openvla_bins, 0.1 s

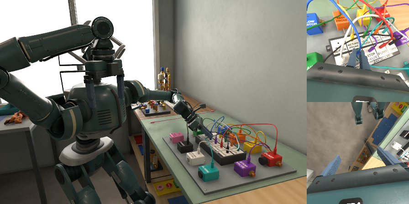R -144 -9 612, 3 96 27, 55 -24 80, 110. L 290 170 992, 73 68 1, -24 27 -93, 11. Base. Camera 519, -3 -96 -27

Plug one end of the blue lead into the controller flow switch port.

128 128 128 128 128 128 255 128 128 128 128 128 128 0 128 128 128
